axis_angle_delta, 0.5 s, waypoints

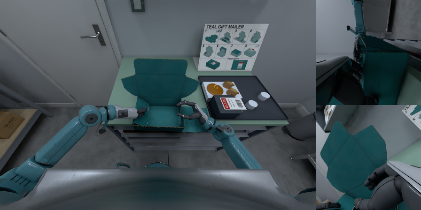R 401 -108 83, 3 100 -6, 99 -2 15, 35, tips 21 26 124, 21 75 125, 6 76 125. L 416 105 62, 66 -25 -70, 17 97 -19, 32, tips 14 -27 122, 20 -73 125, 4 -75 124. Base. Head 0 56. Camera 128 1 541, 56 0 -83, 0 -100 0

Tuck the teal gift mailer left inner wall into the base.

right position: -0.2 0.0 -1.0; rotation: 0.23 0.95 -0.21 1.0; gripper: 4.2; thumb: -0.6 -0.7 0.0; index: 0.0 0.0 0.0; middle: -0.2 0.0 0.0
left position: 0.1 0.4 -1.3; rotation: 0.75 0.18 0.64 6.6; gripper: 0.1; thumb: 0.4 -1.9 -0.5; index: 0.0 1.6 -0.3; middle: 0.0 1.0 -0.2
base: 0.0 0.0 0.0
head: 0.1 -0.1
